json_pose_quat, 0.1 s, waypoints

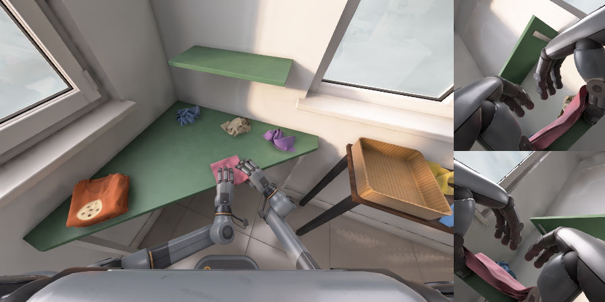R 495 -67 805, 65 59 -48, 35 32 88, 63, tips 17 6 123, 27 86 125, 6 86 125, -16 86 121. L 465 -2 805, 88 4 -47, -47 7 -88, 62, tips 17 -8 123, 27 -87 125, 6 -86 124, -16 -87 121. Base. Head 0 50. Camera 127 0 1406, 64 0 -77, 0 -100 0
{"right": {"position": [0.495, -0.067, 0.805], "rotation": [0.209, 0.349, 0.785, 0.467], "gripper": 0.063, "thumb": [0.017, 0.006, 0.123], "index": [0.027, 0.086, 0.125], "middle": [0.006, 0.086, 0.125], "ring": [-0.016, 0.086, 0.121]}, "left": {"position": [0.465, -0.002, 0.805], "rotation": [0.387, -0.593, 0.619, -0.339], "gripper": 0.062, "thumb": [0.017, -0.008, 0.123], "index": [0.027, -0.087, 0.125], "middle": [0.006, -0.086, 0.124], "ring": [-0.016, -0.087, 0.121]}, "base": [0.000, 0.000, 0.000], "head": [0.001, 0.881]}

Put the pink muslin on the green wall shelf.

{"right": {"position": [0.493, -0.068, 0.806], "gripper": 0.054, "thumb": [0.017, 0.012, 0.123], "index": [0.027, 0.081, 0.125], "middle": [0.006, 0.081, 0.125], "ring": [-0.016, 0.081, 0.121]}, "left": {"position": [0.463, -0.002, 0.805], "rotation": [0.384, -0.594, 0.621, -0.337], "gripper": 0.053, "thumb": [0.017, -0.013, 0.123], "index": [0.027, -0.083, 0.125], "middle": [0.006, -0.081, 0.124], "ring": [-0.016, -0.082, 0.121]}, "base": [-0.001, 0.000, 0.001], "head": [0.007, 0.879]}
